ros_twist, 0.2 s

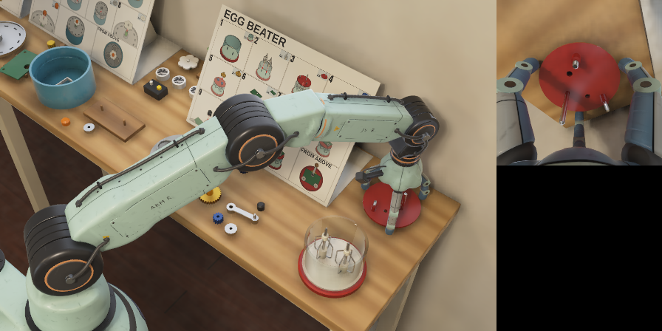R 564 -331 19, 0 -1 -100, 90 45 0, 129, tips 0 -73 148, 63 36 148, -62 36 148. Base. Camera -312 -646 1170, 50 41 -76, 64 -77 0

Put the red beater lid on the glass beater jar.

twist: {linear: {x: 0.000, y: 0.001, z: -0.005}, angular: {x: 0.00, y: 0.00, z: 0.00}}
gripper: {position: 0.113}
thumb: {thumb_x: 0.000, thumb_y: 0.037, thumb_z: -0.001}
index: {index_x: -0.038, index_y: -0.019, index_z: 0.002}
middle: {middle_x: 0.034, middle_y: -0.019, middle_z: 0.002}
cmd_vel: {linear: {x: 0.000, y: 0.000}, angular: {z: 0.00}}
